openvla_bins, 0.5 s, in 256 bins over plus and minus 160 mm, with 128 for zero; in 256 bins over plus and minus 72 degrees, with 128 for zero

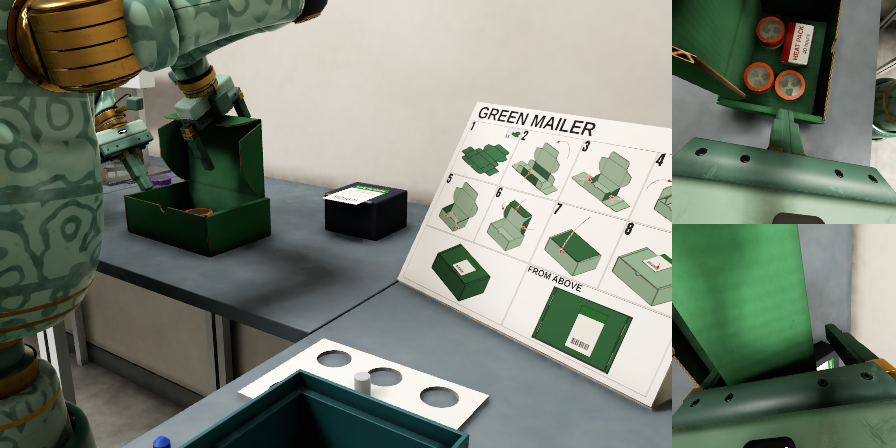R -203 -150 1239, 29 74 61, 55 -65 53, 110. L -371 -77 1280, 50 86 1, -62 37 -70, 0. Base. Camera 392, -1 -95 -30

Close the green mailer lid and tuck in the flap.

95 117 107 102 122 148 255 128 128 128 128 128 128 0 128 128 128
